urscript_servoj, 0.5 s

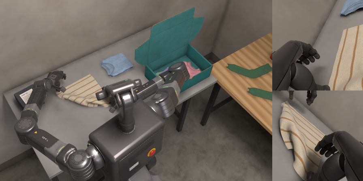R joints 56 61 -93 137 -9 -73 92, 400 -187 27, 37 3 -93, 93 6 38, 50, tips 15 14 125, 21 79 125, 4 79 125, -12 79 122, -27 81 109. L joints 82 16 -94 61 102 -28 -23, 633 -37 60, 15 -22 -96, -53 80 -27, 65, tips 15 -5 124, 21 -85 125, 4 -85 125, -12 -86 121, -28 -88 109. Torso joints 284. Base. Camera -494 440 1560, 43 -42 -80, -66 -75 3
servoj([0.9734, 1.0680, -1.6311, 2.3867, -0.1654, -1.2689, 1.6084]) # right
rq_move(122) # right
set_thumb([0.015, 0.014, 0.125]) # right
set_index([0.021, 0.079, 0.125]) # right
set_middle([0.004, 0.079, 0.125]) # right
set_ring([-0.012, 0.079, 0.122]) # right
set_little([-0.027, 0.081, 0.109]) # right
servoj([1.4288, 0.2867, -1.6442, 1.0658, 1.7875, -0.4834, -0.3997]) # left
rq_move(82) # left
set_thumb([0.015, -0.005, 0.124]) # left
set_index([0.021, -0.085, 0.125]) # left
set_middle([0.004, -0.085, 0.125]) # left
set_ring([-0.012, -0.086, 0.121]) # left
set_little([-0.028, -0.088, 0.109]) # left
set_torso([0.284])
set_base([0.000, 0.000, 0.0000])

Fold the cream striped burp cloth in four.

servoj([0.9670, 1.0684, -1.6363, 2.3826, -0.1770, -1.2663, 1.6114]) # right
rq_move(103) # right
set_thumb([0.015, 0.007, 0.124]) # right
set_ring([-0.012, 0.080, 0.122]) # right
set_little([-0.027, 0.082, 0.109]) # right
servoj([1.6635, 0.3075, -1.8536, 1.3659, 1.6390, -0.5828, 0.0492]) # left
rq_move(89) # left
set_thumb([0.015, -0.008, 0.124]) # left
set_little([-0.028, -0.087, 0.109]) # left
set_base([0.000, 0.000, -0.0001])
